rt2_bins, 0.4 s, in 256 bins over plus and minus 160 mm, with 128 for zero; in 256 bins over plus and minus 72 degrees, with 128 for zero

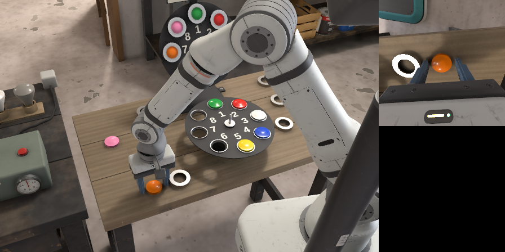R 298 407 17, 0 0 -100, -23 97 0, 58. Camera -356 446 847, 72 -15 -68, -18 -98 2

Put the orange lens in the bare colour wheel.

0 128 128 128 128 128 128 164
